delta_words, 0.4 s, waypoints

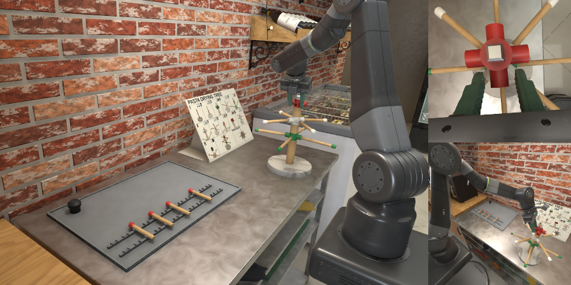R 344 277 1224, 23 89 39, 86 0 -52, 36. Base. Camera 577, 2 35 94, 100 -5 0

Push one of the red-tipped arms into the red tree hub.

R left 10 up 24 near 16 tipnear 1 B500500500
